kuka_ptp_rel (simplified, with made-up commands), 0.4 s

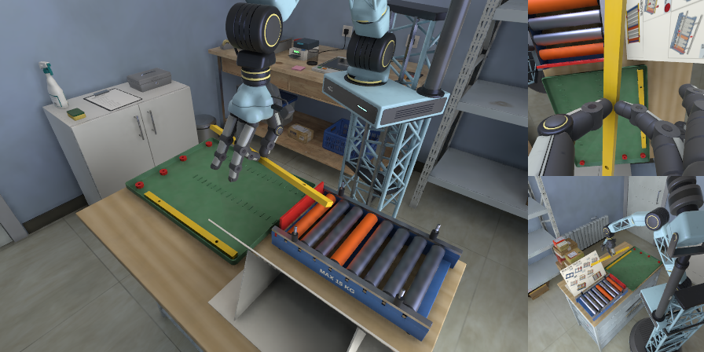R joints -27 29 6 97 -3 55 15, 640 348 319, -1 0 -100, 95 31 -1, 2, tips 0 -17 174, 30 97 176, 0 7 174, -30 103 173. Torso joints 626. Base. Camera 860 930 715, -30 -74 -60, -93 38 0

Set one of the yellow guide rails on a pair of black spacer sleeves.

PTP_REL {A1 1.76, A2 0.15, A3 7.69, A4 0.63, A5 -5.10, A6 -0.05, A7 -24.93}
GRIP(0.4)
